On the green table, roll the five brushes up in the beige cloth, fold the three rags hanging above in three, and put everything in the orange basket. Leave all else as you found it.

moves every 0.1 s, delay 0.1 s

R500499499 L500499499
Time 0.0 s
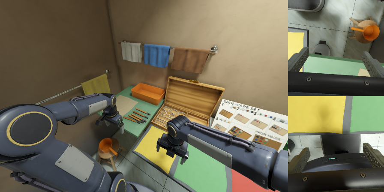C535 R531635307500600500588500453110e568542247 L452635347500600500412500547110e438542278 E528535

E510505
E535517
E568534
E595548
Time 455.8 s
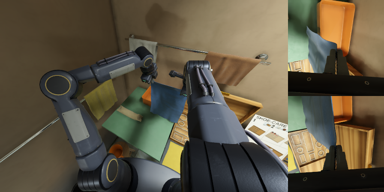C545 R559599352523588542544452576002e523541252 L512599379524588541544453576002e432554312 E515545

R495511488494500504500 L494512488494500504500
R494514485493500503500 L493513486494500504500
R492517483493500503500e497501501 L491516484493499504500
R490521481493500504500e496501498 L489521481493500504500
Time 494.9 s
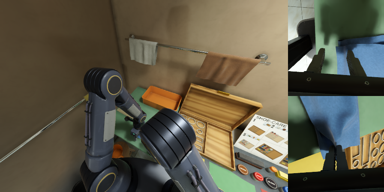C545 R535681310526585546543447573002e510554272 L487679322492599486549516586044e466549311 E515545

R499501496499500501515 L502479506505500497500
R500500497498500502500 L503483508505500497500
R500499498497500502500 L504488508504500498500
R500499499497500502500 L504492508503500498500
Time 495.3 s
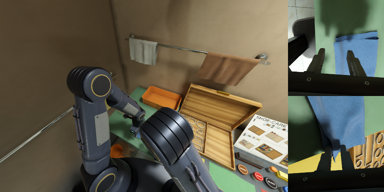C545 R535682309525586545543449574017e511555274 L487672325496600493550508586044e461545305 E515545

R499500498496500502500 L503493508503500498500
R497500492491500505500 L503494509503500499500
R494499488487500508503 L504494510502500499500
R493499486484500509500 L504495510502500499500
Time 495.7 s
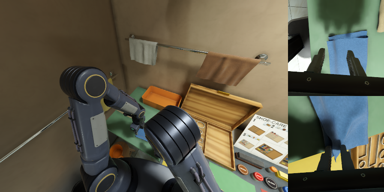C545 R534682307521590537545457578017e514552273 L489669328498600497550503587044e459544303 E515545

R492497486484499509509 L503495511502500499500
R494493492487499508500 L503495511
R499488499490500506507 L505495511
R503482505491500505500e493500487 L505496510
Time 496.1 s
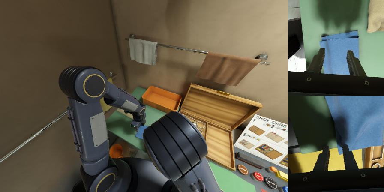C545 R531681303509598517549481585026e512551267 L490667333500600499550501587044e458544303 E515545

R504476509492500505507e497498489 L504496510
R506470514492500505500 L504496510
R509468517492500504500 L505496509
R507479512 L504497505
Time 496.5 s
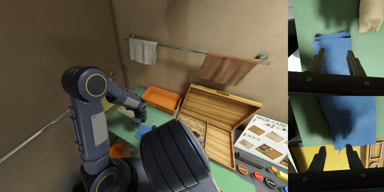C545 R533671307501600505550495587040e511549262 L492665338500600499550501587044e458545305 E515545

hold
R500500498500500500500
hold
R502498500501500500500 L502498501501501499500
